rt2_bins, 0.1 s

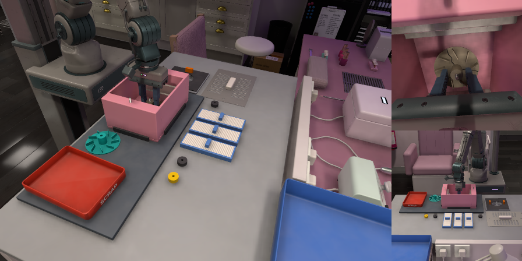R 445 -158 923, -1 0 -100, -100 0 1, 34. Base. Camera 803 -760 1399, -24 72 -65, 94 35 5

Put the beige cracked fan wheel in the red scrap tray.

0 128 128 128 128 128 128 255 128 128 128
